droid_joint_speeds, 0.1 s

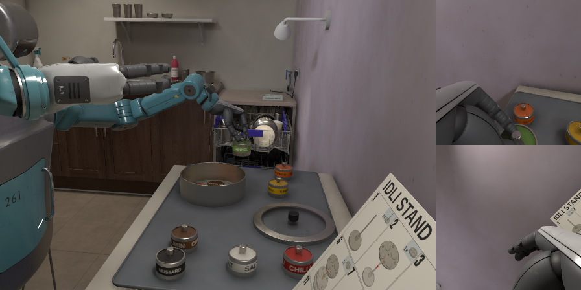R joints 60 52 0 139 -107 61 -58, 445 -158 408, 19 98 9, 98 -18 -10, 96, tips 15 -12 123, 21 106 124, 4 106 125. L joints 64 64 -30 96 -122 70 -111, 631 417 148, 35 -44 -83, -78 -62 0, 2, tips 15 -34 124, 16 -57 125, 6 -44 65. Torso joints 213. Camera 606 -710 456, -4 96 -29, 100 5 2

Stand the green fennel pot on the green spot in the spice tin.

[0.00, 0.00, 0.00, 0.00, 0.00, 0.00, 0.00, 0.00, 0.000, 0.000, 0.000, 0.000, 0.000, 0.000, 0.000, 0.000, 0.000, 0.07, -0.20, -0.22, 0.71, -0.81, 0.78, 1.28, 1.00, 0.005, -0.010, 0.000, 0.000, 0.000, 0.000, 0.000, 0.000, 0.000, 0.000]
